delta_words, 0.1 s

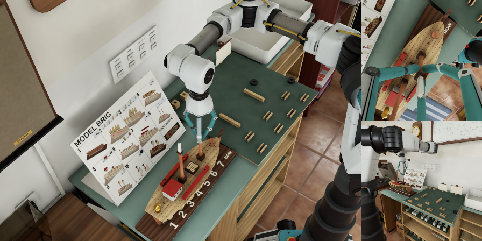R 7 1055 817, 0 100 -1, 83 -1 -56, 5, tips 0 -11 198, 7 3 198, -8 4 198. Base. Camera 2112, -4 76 64, 100 6 0

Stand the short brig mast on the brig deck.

R down 9 ccw 1 close 5t499512496i487492494m515490493 B500500500
